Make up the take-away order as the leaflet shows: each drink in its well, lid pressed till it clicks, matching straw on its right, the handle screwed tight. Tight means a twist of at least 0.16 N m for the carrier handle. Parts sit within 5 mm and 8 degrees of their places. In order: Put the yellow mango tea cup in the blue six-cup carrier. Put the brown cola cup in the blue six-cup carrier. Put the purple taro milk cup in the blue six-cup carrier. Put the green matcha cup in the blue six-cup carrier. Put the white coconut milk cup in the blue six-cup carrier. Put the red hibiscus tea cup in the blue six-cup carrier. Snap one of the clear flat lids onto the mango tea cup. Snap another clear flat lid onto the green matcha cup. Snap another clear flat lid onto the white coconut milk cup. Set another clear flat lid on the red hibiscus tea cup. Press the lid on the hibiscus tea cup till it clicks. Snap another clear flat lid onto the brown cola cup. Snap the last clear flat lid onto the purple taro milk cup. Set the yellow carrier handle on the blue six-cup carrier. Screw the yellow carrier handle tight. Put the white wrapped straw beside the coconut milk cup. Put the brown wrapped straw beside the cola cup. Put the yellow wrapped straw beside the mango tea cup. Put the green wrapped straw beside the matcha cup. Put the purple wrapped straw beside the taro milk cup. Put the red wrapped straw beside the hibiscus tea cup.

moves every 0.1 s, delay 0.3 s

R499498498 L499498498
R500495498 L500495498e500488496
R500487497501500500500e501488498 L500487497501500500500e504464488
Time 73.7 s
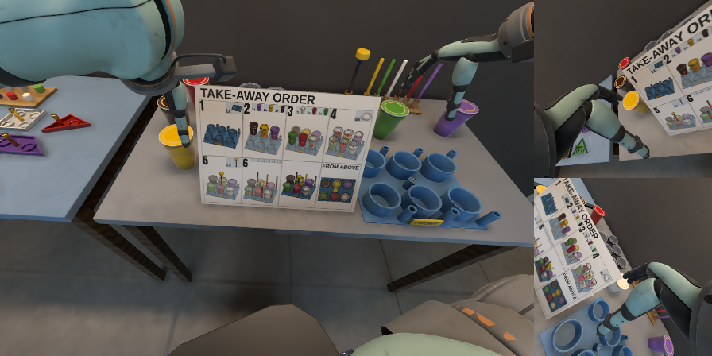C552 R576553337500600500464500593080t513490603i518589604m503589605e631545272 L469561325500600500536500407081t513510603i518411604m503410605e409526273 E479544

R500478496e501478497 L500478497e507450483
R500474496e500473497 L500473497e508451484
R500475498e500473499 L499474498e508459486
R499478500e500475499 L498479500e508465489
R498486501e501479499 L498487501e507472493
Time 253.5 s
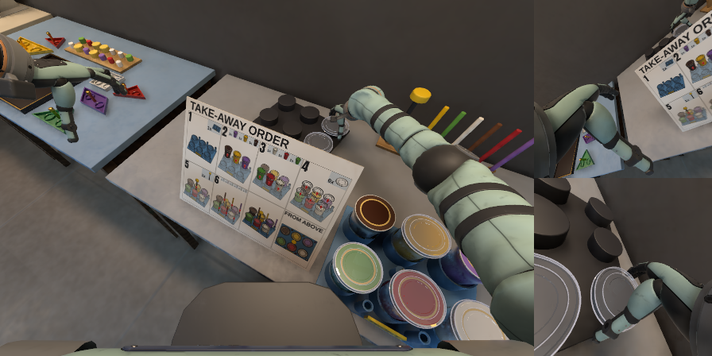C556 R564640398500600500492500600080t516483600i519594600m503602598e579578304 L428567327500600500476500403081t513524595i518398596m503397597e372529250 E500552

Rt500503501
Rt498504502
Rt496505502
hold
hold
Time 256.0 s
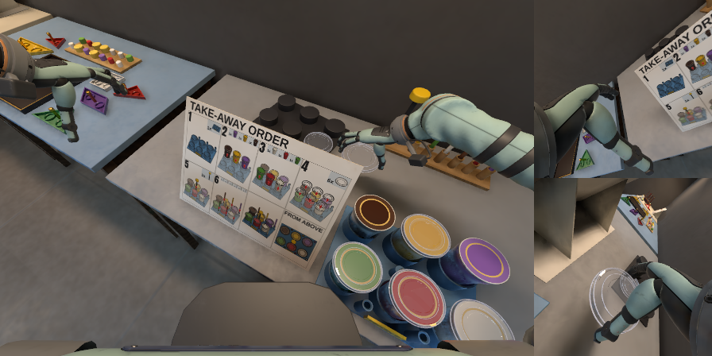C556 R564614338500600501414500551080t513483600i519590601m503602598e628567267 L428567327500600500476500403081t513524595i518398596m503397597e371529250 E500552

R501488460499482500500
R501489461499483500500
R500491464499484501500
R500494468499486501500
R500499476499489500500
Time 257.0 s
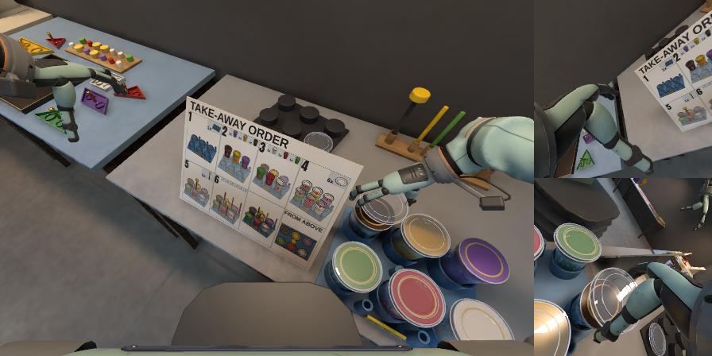C556 R564608304500600501400500500080t513483600i519590601m503602598e635556253 L428567327500600500476500403081t513524595i518398596m503397597e371529251 E500552

hold
hold
hold
hold
R500500500
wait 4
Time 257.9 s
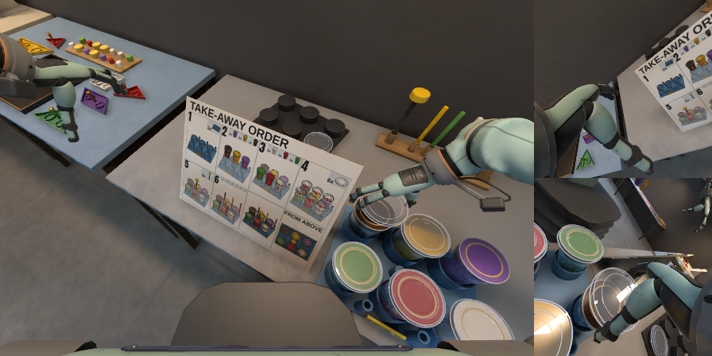C556 R564608304500600500400500499080t513483600i519590601m503602598e635556253 L428567327500600500476500403081t513524595i518398596m503397597e371529251 E500552

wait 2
R500506500500500501500
R499514501500500502500
R499518501
R500517500
R500513499500500500500
R500509498
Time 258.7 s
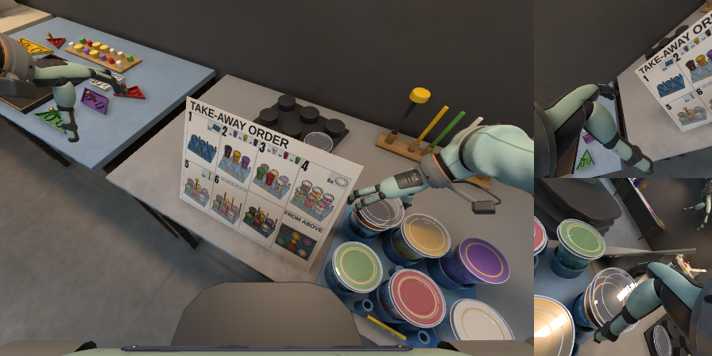C556 R564613304498600500400498499080t513483600i519590601m503602598e635559253 L428567327500600500476500403081t513524595i518398596m503397597e371529251 E500552

R500506499
R500504499
R500502499
R500502499
R500502499
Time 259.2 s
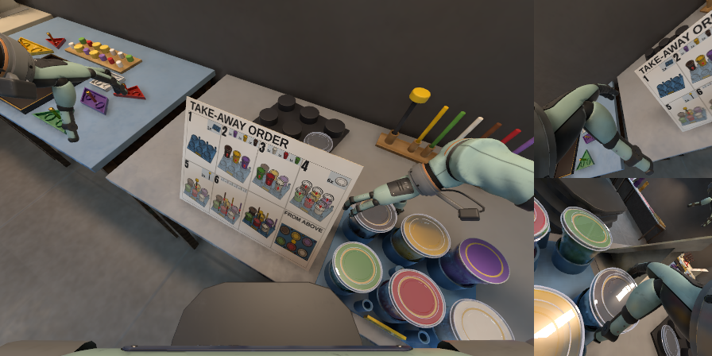C556 R564619304498600499400498499080t513483600i519590601m503602598e634564253 L428567327500600500476500403081t513524595i518398596m503397597e371529251 E500552

hold
R500501499
hold
Rt500504502i500496501
R501499499t500502501i500499501
R501497499t500499500i500501500
R501496499t499499499i500501499m500502499
R501496499t500498499i500501499m500503498
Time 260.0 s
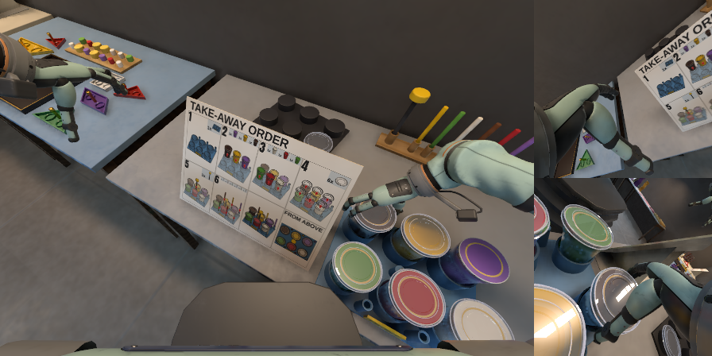C556 R564620305498600500400498499080t513482599i519590601m503602598e634565253 L428567327500600500476500403081t513524595i518398596m503397597e371529251 E500552

R501496499t501497498i500502498m500504497
R501496499t499498498i500503498m500502498
R501493499m500500499
R500489499t500499499m500499500
R500482499t501497498i500502500m500499501
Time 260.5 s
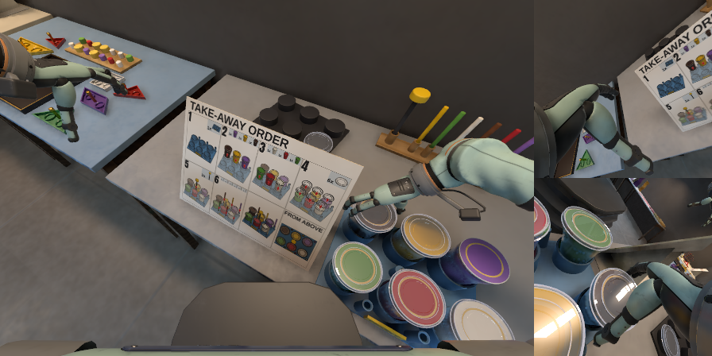C556 R564619304498600500400498499080t513479598i519593599m503605596e634563253 L428567327500600500476500403081t513524595i518398596m503397597e371529251 E500552

R500478499i499504499m500499501
R500485499i499505499
Ri499505498
R500498499
Ri500503499
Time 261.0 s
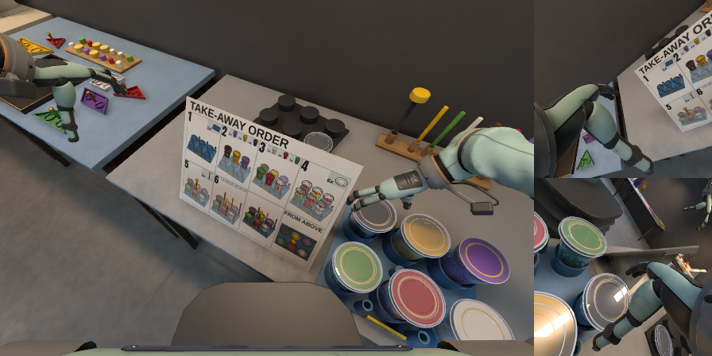C556 R564611304498600500400498499080t513476596i519597598m503604597e635558253 L428567327500600500476500403081t513524595i518398596m503397597e371529251 E500552

R500498500t500502501i500500501m500498501
R499492503500503499500t500503502i500501500
R497486508501508498500t500501501i500499501
R494490518501512498500
R492496527500515499500
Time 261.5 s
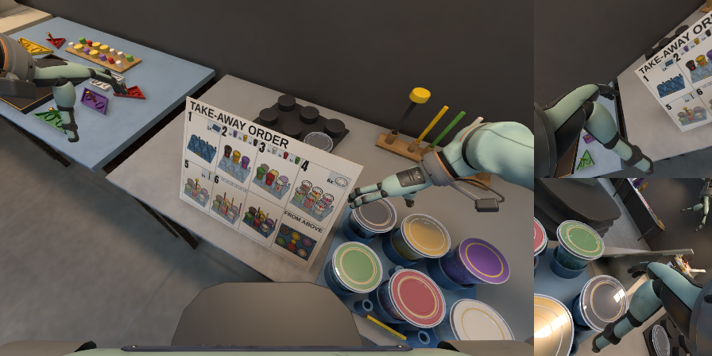C556 R564610305498600499400498500080t513477596i518602596m503603597e635558253 L428567327500600500476500403081t513524595i518398596m503397597e371529251 E500552

R492502531500517500500
R492506532500517501500
R491507532501517501500
R491507531501518500500
R491507531501518500500
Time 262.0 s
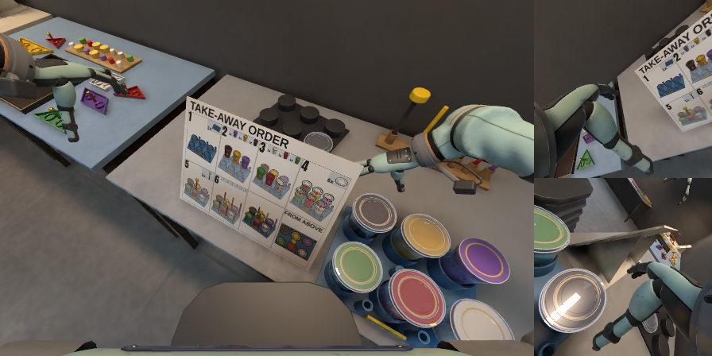C556 R561608318500600499403500526080t513477596i518601597m503602598e633560260 L428567327500600500476500403081t513524595i518398596m503397597e372529251 E500552

R491507532501518500500
R491508532501518500500
R492508532501517500500
R492507531501517499500
R492507531501518499500
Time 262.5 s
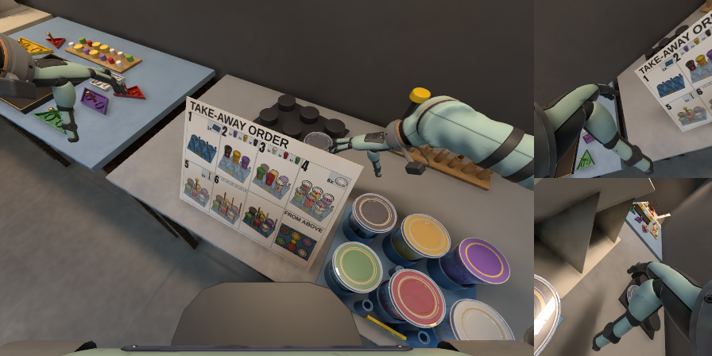C556 R555613338500600499419500559080t513477596i518601597m503602598e625569273 L428567327500600500476500403081t513524595i518398596m503397597e372529251 E500552

R491508532501518500500
R491508532501518500500
R491508531502518500500
R492508531502518500500
R492508531501517500500
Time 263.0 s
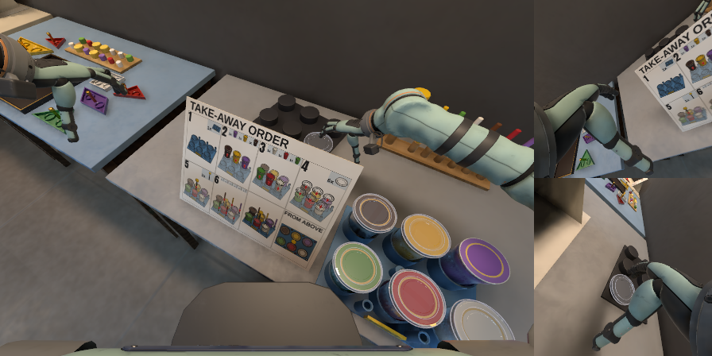C556 R551618355500600499442501582080t513477596i518601597m503602598e615574284 L428567327500600500476500403081t513524595i518398596m503397597e372529250 E500552

R492508531501517499500
R493510527501516499500
R494511522501514500500
R496511514501511500500
R498509507501507500500
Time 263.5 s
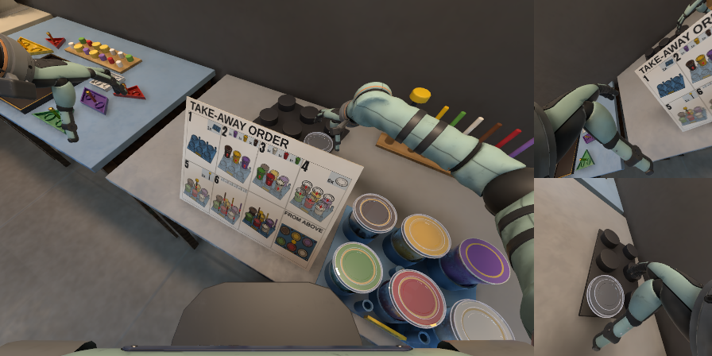C556 R546624372500600499471501596080t513477596i518601597m503602598e601579294 L428567327500600500476500403081t513524595i518398596m503397597e372529250 E500552

R500505502501504500500
hold
hold
hold
hold
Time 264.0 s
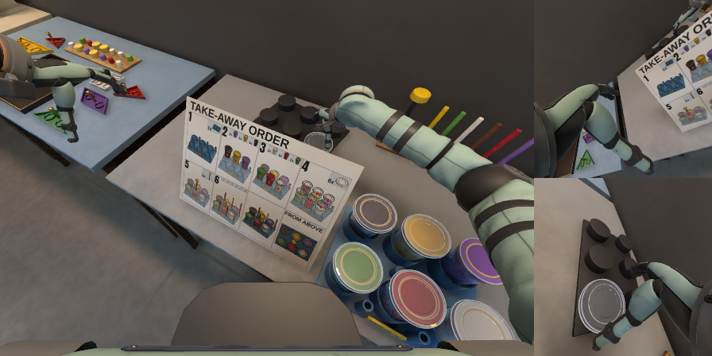C556 R545628377500600500483500599080t513477596i518601597m503602598e596581296 L428567327500600500476500403081t513524595i518398596m503397597e372529250 E500552

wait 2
R502508499
R503517500
R503521499
R502522499
R501517499
R501511499
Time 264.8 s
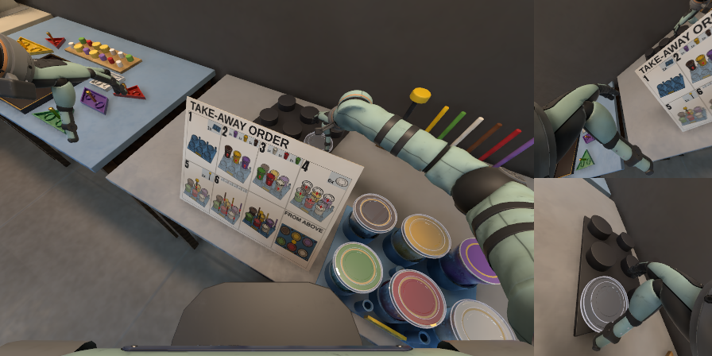C556 R546633377500600500483500598080t513477596i518601597m503602598e595584295 L428567327500600500476500403081t513524595i518398596m503397597e372529250 E500552

R500505499
hold
hold
hold
hold
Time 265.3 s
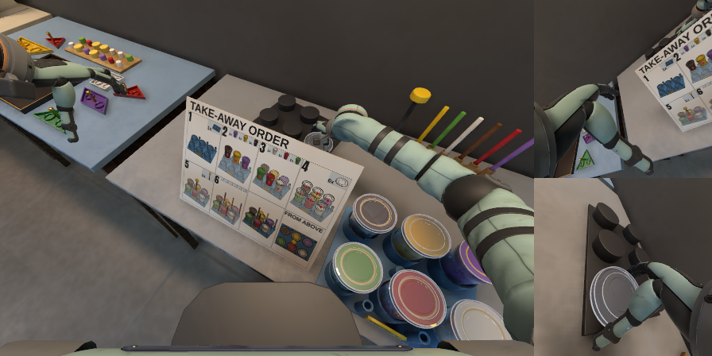C556 R546640377500600500483500598080t513477596i518601597m503602598e593587294 L428567327500600500476500403081t513524595i518398596m503397597e372529250 E500552

hold
R501498499
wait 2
Rt502499500i500497502
Rt502504503i500493503
Rt503509505i501492503
Rt503508504i501492503
Rt500508503i500492502
Rt502506502i500492502
Rt502505502i499492502
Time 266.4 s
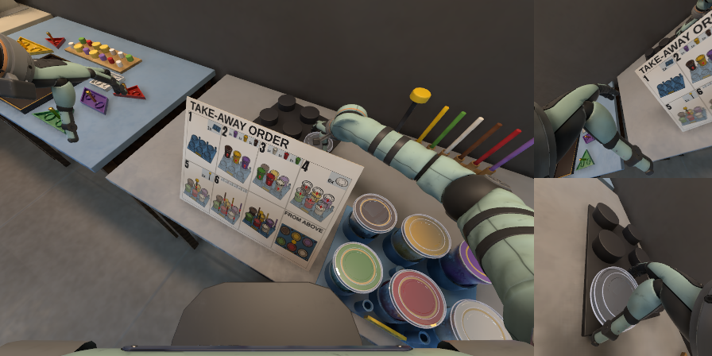C556 R546640377500600500483500598080t516481599i519595600m503602598e593586294 L428567327500600500476500403081t513524595i518398596m503397597e372529250 E500552

Ri499492502
Rt502503501
R501498498t500504502
Rt496505502
hold
R500497499
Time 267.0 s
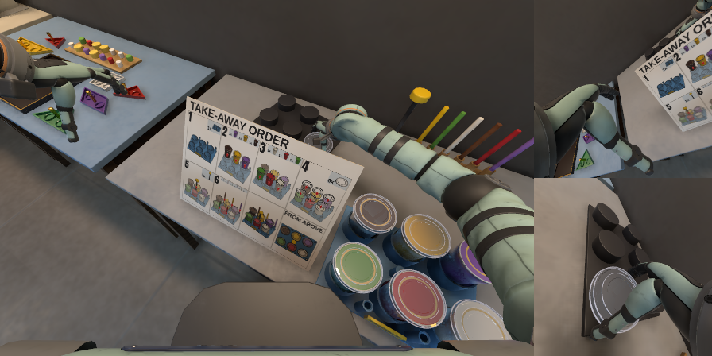C556 R546640377500600500483500598080t518483600i518591601m503602598e593586294 L428567327500600500476500403081t513524595i518398596m503397597e372529250 E500552

R500486499
R501474497
R502465490500499499500
R502459482499497499500
R502457476499497500500
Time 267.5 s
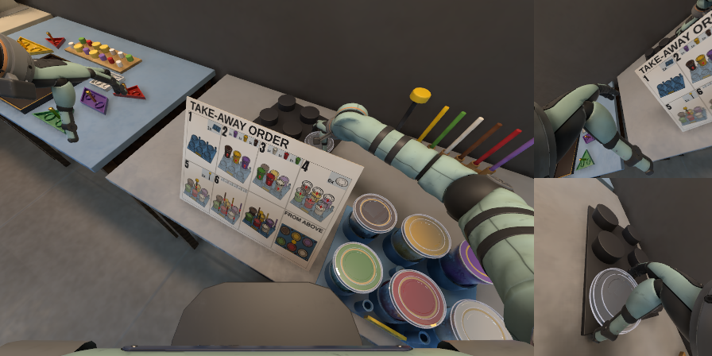C556 R546638377500600500483500598080t514483600i518590601m503602598e594586294 L428567327500600500476500403081t513524595i518398596m503397597e372529250 E500552

R502458472500497501500
R503459470499497501500
R503459470499497500500
R502463473499497500500
R502469476499498500500
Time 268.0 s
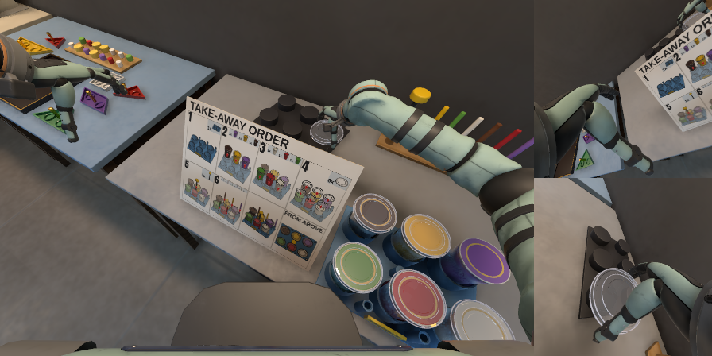C556 R547617367500600501479499598080t514483600i518590601m503602598e605578292 L428567327500600500476500403081t513524595i518398596m503397597e372529250 E500552

R502477482499499500500
R501483488499499500500
R500490493
hold
R501499499
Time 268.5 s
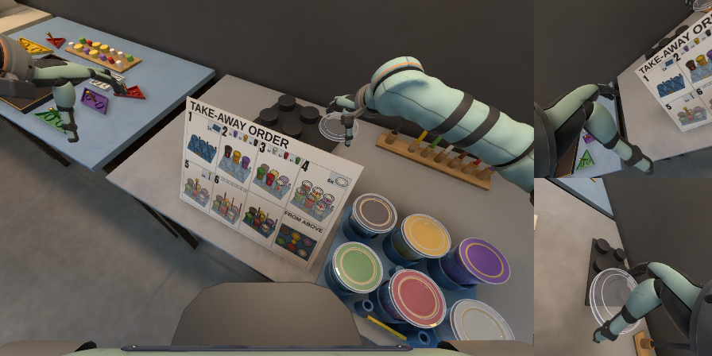C556 R548599354500600501474499597080t514483600i518590601m503602598e614567288 L428567327500600500476500403081t513524595i518398596m503397597e372529250 E500552

hold
B500500499
B497498492
B491496480
B484493466
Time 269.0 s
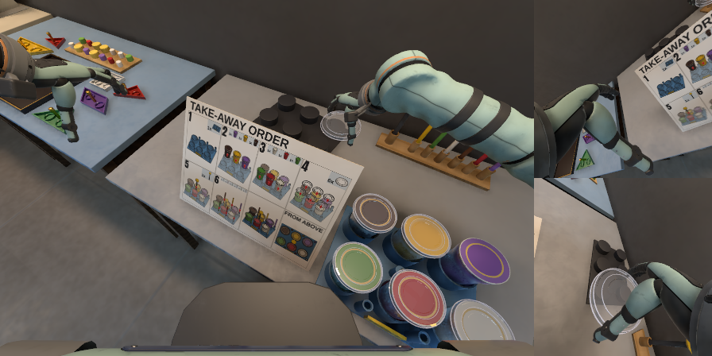C556 R548598353500600500474500597080t514483600i518590601m503602598e614567288 L428567327500600500476500403081t513524595i518398596m503397597e372529250 E500552

B478491453
B473489442
B469488434
B467487429
B466487428
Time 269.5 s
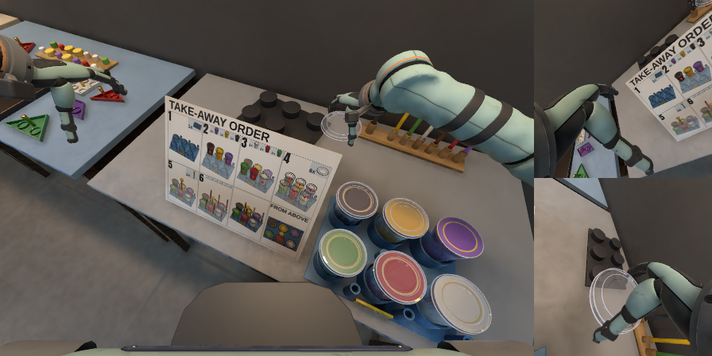C557 R548598352500600500474500597080t514483600i518590601m503602598e615566286 L429567326501600500476500403081t513524595i518398596m503397597e372529249 E500552

B467487430
B469488434
B473489442
B478491453
B484493466
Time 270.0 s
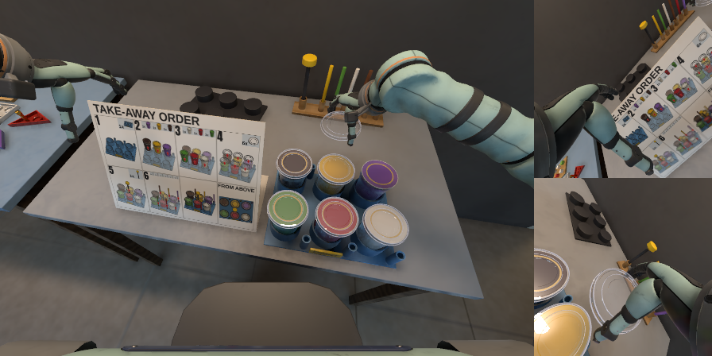C556 R548598353500600500474500597080t514483600i518590601m503602598e614567288 L428567327500600500476500403081t513524595i518398596m503397597e371529250 E500552

B491496480
hold
hold
hold
hold
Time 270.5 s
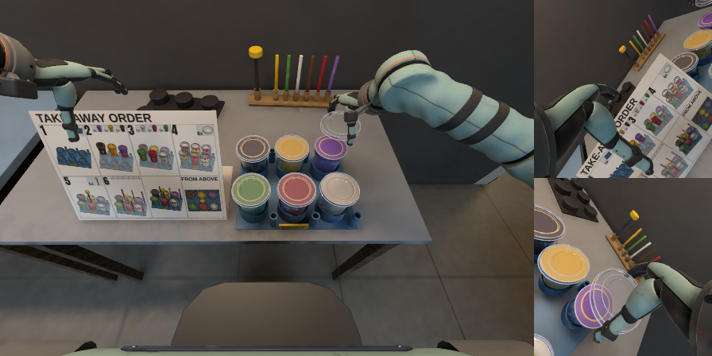C556 R547598354500600500474500597080t514483600i518590601m503602598e613567289 L428567328500600500476500403081t513524595i518398596m503397597e371530252 E500552

hold
hold
hold
hold
hold
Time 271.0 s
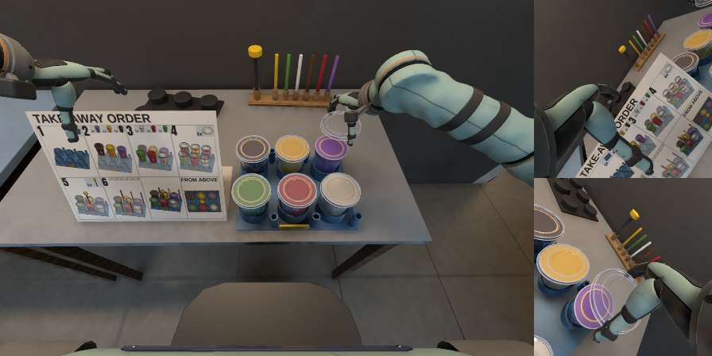C556 R548598353500600500474500597080t514483600i518590601m503602598e614567288 L429567327500600500476500403081t513524595i518398596m503397597e372529250 E500552

hold
R499511499
R499522500
R499522501
R499517500
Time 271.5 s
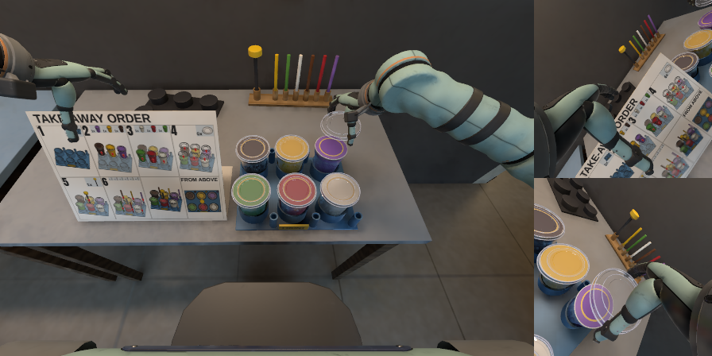C556 R548598353500600500474500597080t514483600i518590601m503602598e614567288 L428567327500600500476500403081t513524595i518398596m503397597e372529250 E500552

R499509500
hold
hold
R501498498
hold
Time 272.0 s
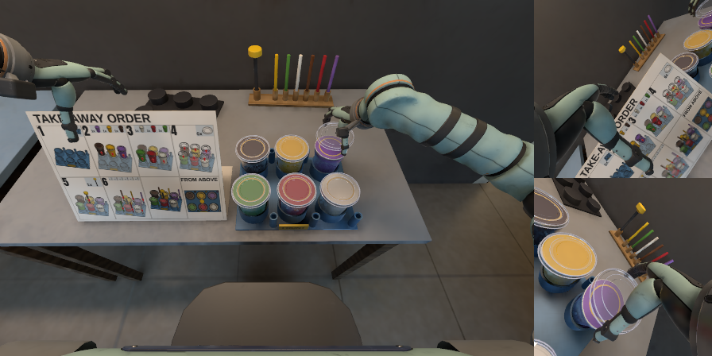C556 R547608354500600500474500597080t514483600i518590601m503602598e613573287 L428567327500600500476500403081t513524595i518398596m503397597e372529250 E500552

hold
hold
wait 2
R501507500499500503500
R502514501498500505500
R501517500499499504500
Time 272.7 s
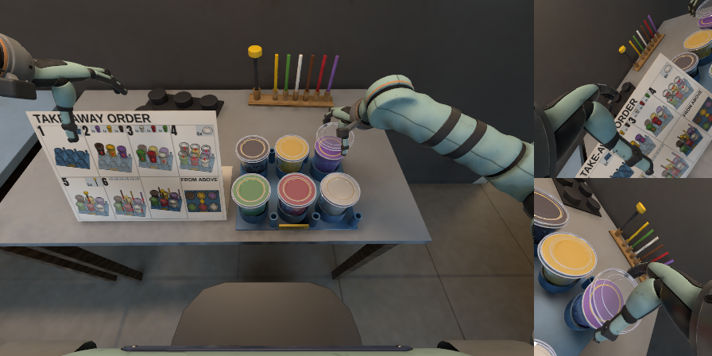C556 R547608354500600500474500597080t514483600i518590601m503602598e613573287 L428567327500600500476500403081t513524595i518398596m503397597e372529250 E500552

R501517499
R500514498
R500510499
R501506499
R501503499
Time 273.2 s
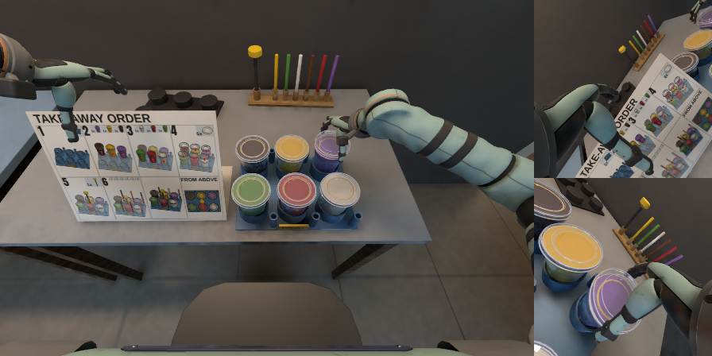C556 R547617354495600498473500596080t514483600i518590601m503602598e613578284 L428567327500600500476500403081t513524595i518398596m503397597e371529250 E500552

R500502499
R500503499
hold
hold
hold
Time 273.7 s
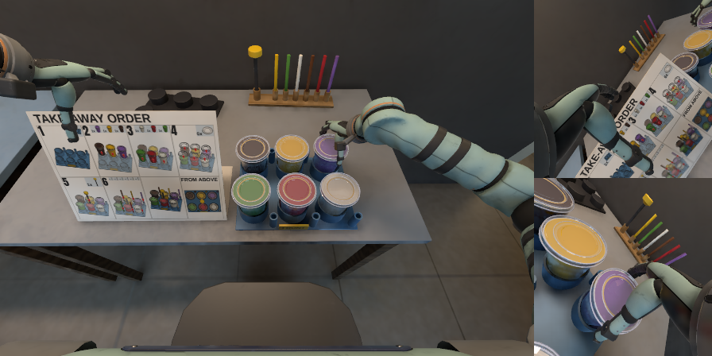C556 R547620354495600498473500596080t514483600i518590601m503602598e612579284 L428567327500600500476500403081t513524595i518398596m503397597e372529250 E500552

R501498498t499503501i500497501
R501496498t500501500i500501500
R501496498t500499499m500501499
R501496498t500498499i500501499m500502498
R500495498t500497498i500502498m500503497
R500495498t499497498m500502498
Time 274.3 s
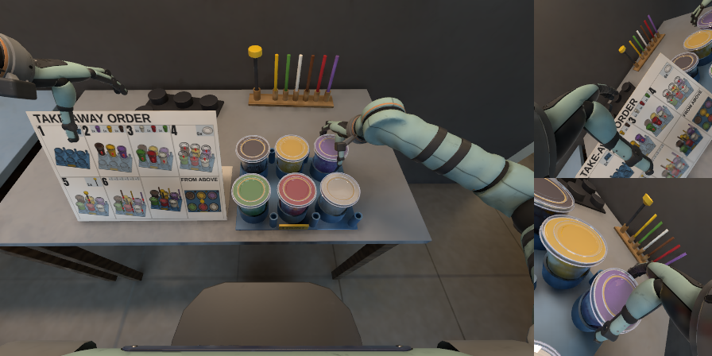C556 R547619354495600498473500596080t514483600i518591600m503602598e613579284 L428567327500600500476500403081t513524595i518398596m503397597e372529250 E500552

R501493498i500502499m500500501
R501488499t500499499i500501499
R500482499t501499500
R500479498t500497498i500502499
R500485499i499504499m500499500
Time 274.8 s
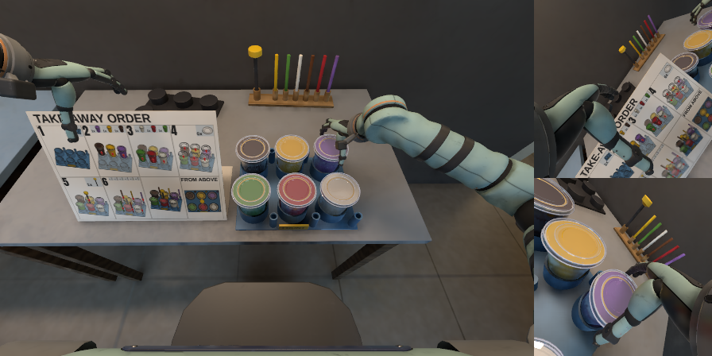C556 R547618353495600498473500596080t513480598i519594598m503605595e613578284 L428567327500600500476500403081t513524595i518398596m503397597e372529250 E500552

R501494499t499497498i499506499
hold
Ri500503499
Ri500502499
R500498499t500501501i500500501m501500501
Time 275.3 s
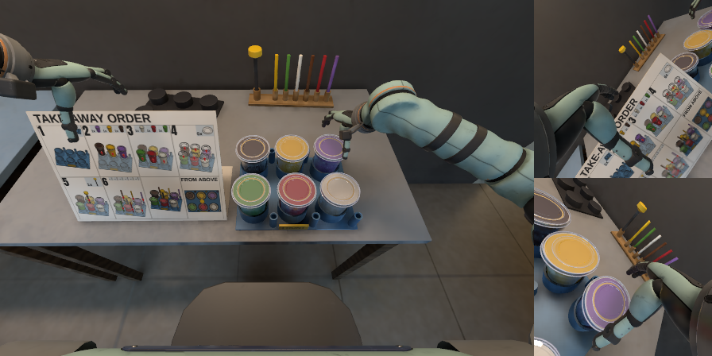C556 R547611353495600498473500596080t513477596i518599597m503603597e614574285 L428567327500600500476500403081t513524595i518398596m503397597e372529250 E500552

Rt501505504i501495504m501496503
Rt501509506i502493505m502491506
Rt499512507i502490506m502488507
Rt500510504i501490505m501490505
Rt499506502i501494503
hold
Rm500499501
